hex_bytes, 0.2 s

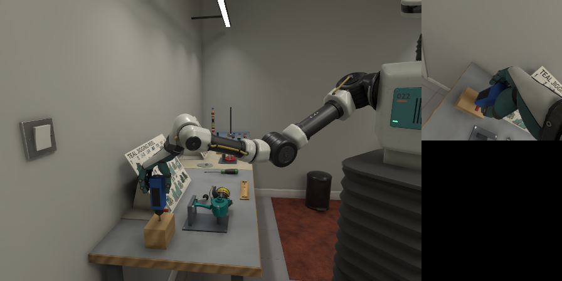R -181 312 725, 0 100 0, -99 0 14, 55, tips 15 12 125, 21 82 125, 4 82 125, -12 83 122, -28 85 109. Base. Camera 1300, 0 21 98, 100 2 0

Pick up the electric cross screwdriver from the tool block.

7F97F89198008008006BA800800800800800800800800800800800800800800800800800800
